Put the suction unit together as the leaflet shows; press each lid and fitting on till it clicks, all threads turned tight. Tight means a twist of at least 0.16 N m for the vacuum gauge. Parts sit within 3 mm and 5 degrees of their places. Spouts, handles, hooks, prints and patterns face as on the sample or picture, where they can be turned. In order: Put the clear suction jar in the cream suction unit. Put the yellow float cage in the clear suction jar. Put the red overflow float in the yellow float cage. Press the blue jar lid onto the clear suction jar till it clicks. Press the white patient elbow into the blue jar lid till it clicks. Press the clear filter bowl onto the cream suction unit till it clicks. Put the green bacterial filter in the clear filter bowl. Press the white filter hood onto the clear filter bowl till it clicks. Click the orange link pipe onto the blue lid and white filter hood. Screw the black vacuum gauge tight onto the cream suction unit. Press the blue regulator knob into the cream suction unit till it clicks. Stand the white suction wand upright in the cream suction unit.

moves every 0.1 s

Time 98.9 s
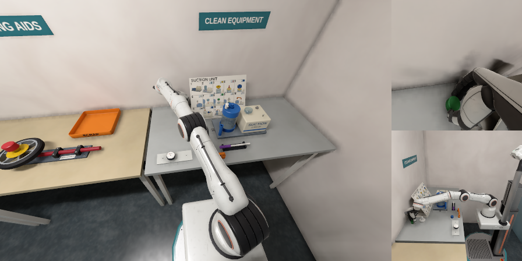C548 R470666463500600501560499580036t521535676i534592678m509592678r486557584l470557576e501595340

Rr499501496l500501497
hold
R501499498
Rr500502499l500501499
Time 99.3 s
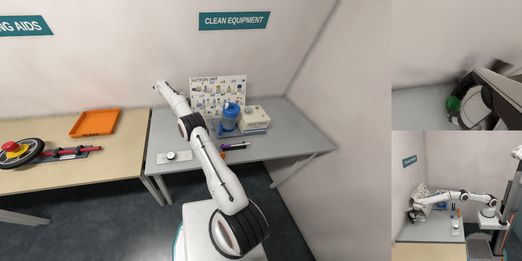C548 R470666463500600501560499580036t521535676i534592678m509592678r486558581l469558573e501595340

hold
R501499499
Rr499502499
hold
R500494497500498500500
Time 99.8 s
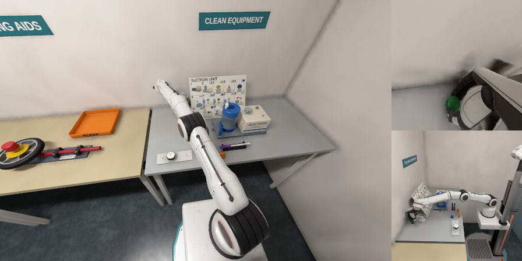C548 R470666463500600501560499580036t521535676i534592678m509592678r485561580l469559573e501595340

R499485493500495500500
R499474487500492500500
R499469481500488500500
R501464476500485500500
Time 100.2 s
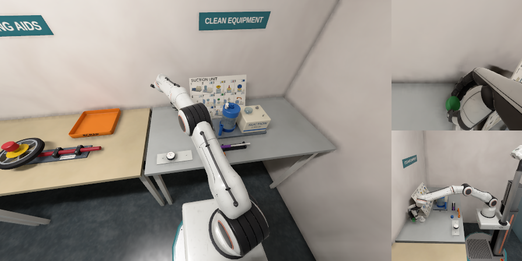C548 R469657458501600501550499587036t521535676i534592678m509592678r485561580l469559573e503580334

R505459472500484500500
R511456472500484501500
R518456473500484501500
R525460476499485500500
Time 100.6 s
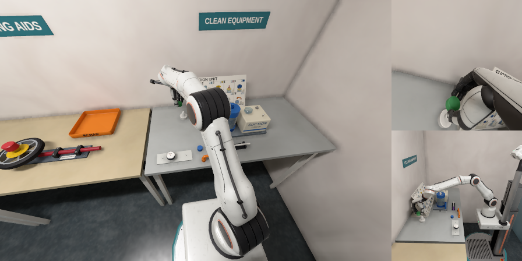C547 R473639447500600502527498596036t521535676i533592678m509592678r485561580l469559573e513557320

R531463479499485500500
R537466482499485500500
R543468484499486500500
R546472487499486501500
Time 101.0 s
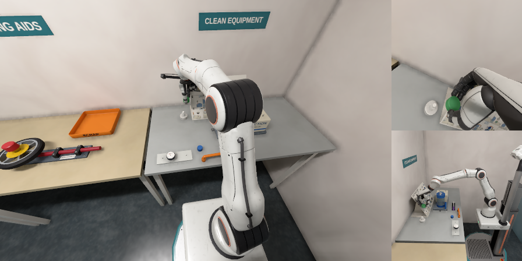C547 R490624438501600502502498600036t521535676i533592678m509592678r485561580l469559573e524545308

R548475489499486501500
R549479491499487500500
R550482492499488500500
R552484493499488500500
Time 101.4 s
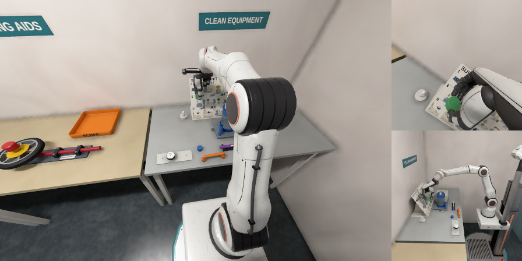C547 R511615434500600501483499598036t521535676i533592678m509592678r485561580l469559573e533540300

R552487493499488500500
R553490494500488500500
R553492495500489500500
R552494495499490500500
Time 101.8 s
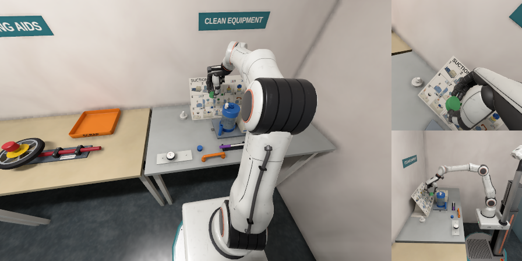C547 R533611432500600502466499594036t521535676i533592678m509592678r485561580l469559573e541539299

R553495495499490500500
R552498495499490500500
R554499494500490499500
R553502493500491499500
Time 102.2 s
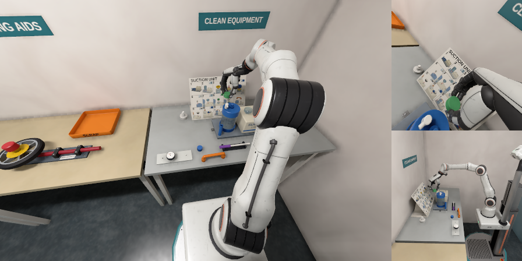C547 R556611430500600501452499588036t521535676i533592678m509592678r485561580l469559573e548541303

R552504492500492500500
R551508491499493500500
R550511488499493500500
R545515485499494499500
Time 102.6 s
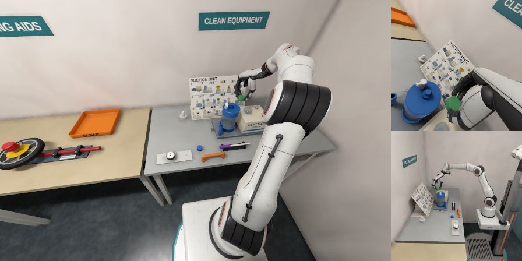C548 R578615426500600501443499582036t521535676i533592678m509592678r485561580l469559573e557546307

R537518482500495499500
R525519480500496500500
R516517480499497500500
R507512485499498499500
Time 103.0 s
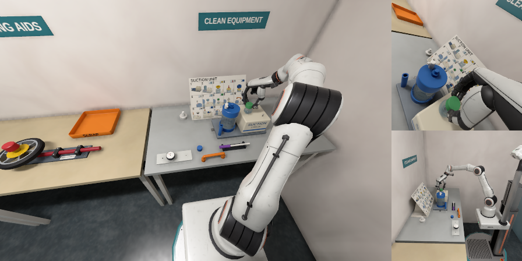C547 R588623419500600501438499578036t521535676i533592678m509592678r485561580l469559573e562546307

R502505493
hold
hold
hold
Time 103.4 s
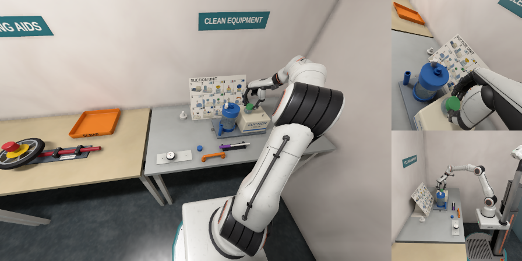C547 R589624418500600501438500578036t521535676i533592678m509592678r485561580l469559573e562546306

hold
R499499499
R498499499
hold
R498499499
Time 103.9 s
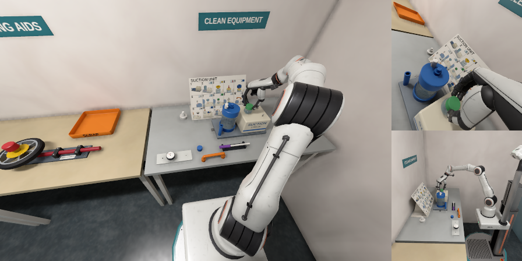C547 R588624418500600501438500578036t521535676i533592678m509592678r485561580l469559573e562546306

hold
hold
hold
R500500498500499501500
R500502498
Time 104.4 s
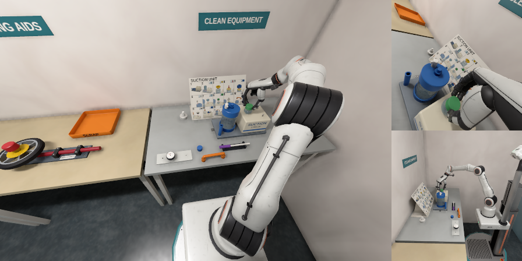C547 R588624418500600501437499578036t521535676i533592678m509592678r485561580l469559573e562546306

R500503498499500501500
R500503499
R500503499
R499504499
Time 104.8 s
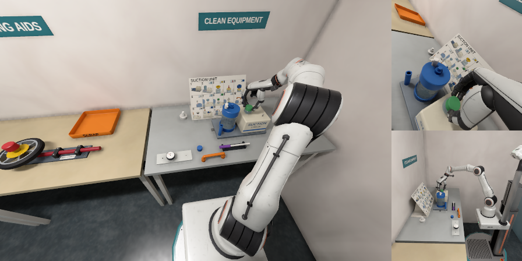C547 R588626418499600500437500578036t521535676i533592678m509592678r485561580l469559573e563547307

R499504498
R499504498
R500503499
R500504499
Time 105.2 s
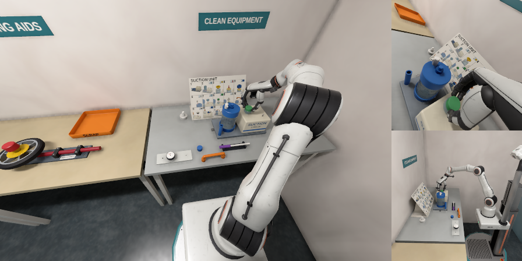C547 R588627418499600500437499578036t521535676i533592678m509591677r485561580l469559573e563547307

R500499499
hold
hold
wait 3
R500500498t501512498i499495499m500495498
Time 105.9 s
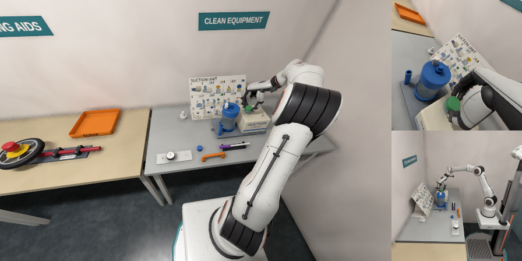C547 R588627418499600500437500578036t521534676i533592678m509591678r485561580l469559573e563547307

R500501498t500505499i500498499m500498499
Rt500499500i500501500m500501500
Rt500499500
Rt500498500i500502500m500502500
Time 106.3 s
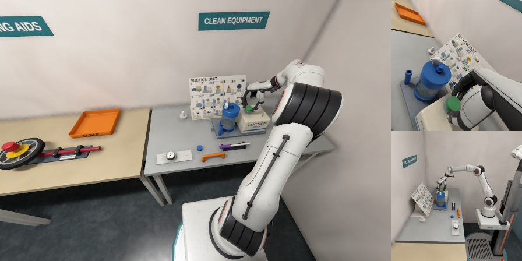C547 R588627418499600500437499578039t521533677i534593678m509592677r485561580l469559573e563547307

Rt500498500i500502500m500503501
Rt500496500i500505500m500506501r500500501l500500501
R499499499i500506500m500510501r500498506l500500504
R499493499t500499500i500505500m500512501r500498505l501497507
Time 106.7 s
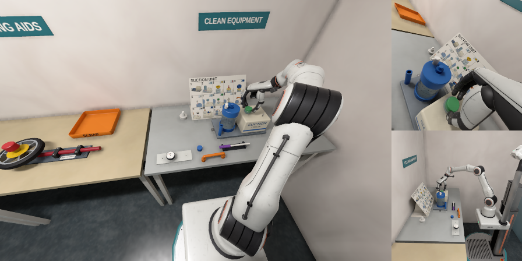C547 R588627418499600500437499578044t521530677i534596678m509594677r485561580l468559573e563547307

R499487500t500502500i500503500m500507500r500498509l502495506
R500482499t500503500m500501500l501498506
R500484499m500498500r500499507l501499505
R500489499r500500503l501500503
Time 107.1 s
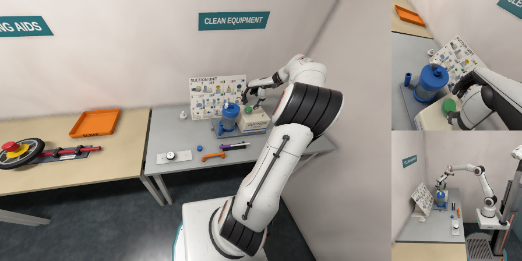C547 R588622418499600500437500578049t521531677i534601678m509603678r486558591l469556582e563546306

Rr500500503l501500502
R499499499m500499500r500500502
Rl500500501
R498498499t500497500i500504500m500503500
R492493500t500491500i500509500m500509500
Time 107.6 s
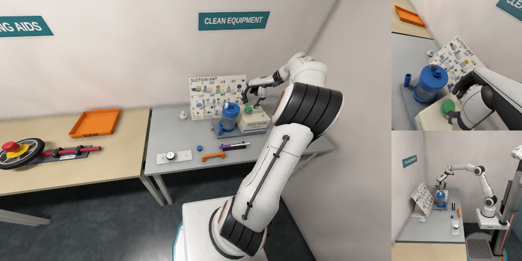C547 R588621418499600500437500578049t521531677i534601678m509602678r486558594l470555584e562546306

R484487502t500488500i500513500m500512500
R473483505501499499500t500490500
R463482508500498499500m500505500
R454483509500497500500
